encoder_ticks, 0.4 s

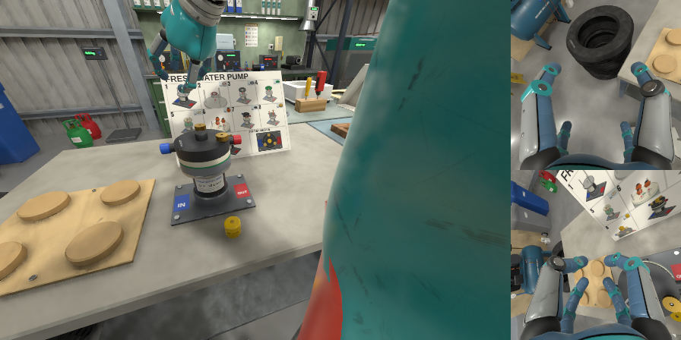R joints -49 141 40 132 -135 47 124, 454 -320 285, 71 -6 -71, -65 35 -68, 35, tips 0 -24 123, 25 0 123, 0 24 123, -25 0 123. L joints 79 87 -82 140 -136 68 25, 449 313 285, 71 5 -71, 37 -88 30, 122, tips 0 68 123, 68 0 123, 0 -67 124, -68 0 123. Torso joints 533. Base. Head -58 35. Camera 121 -75 325, 43 -70 -57, -85 -53 0
1493,3651,2500,3548,516,2579,3464,35,0,-24,123,25,0,123,0,24,123,-25,0,123,2949,3034,1114,3645,504,2827,2334,122,0,68,123,68,0,123,0,-67,124,-68,0,123,533,0,0,2048,1388,2445

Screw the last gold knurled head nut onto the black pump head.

1492,3648,2499,3548,513,2578,3463,35,0,-23,123,25,0,123,0,23,123,-25,0,123,2950,3029,1114,3643,504,2830,2335,123,0,68,124,68,0,123,0,-67,124,-67,0,124,533,3,8,1910,1389,2446
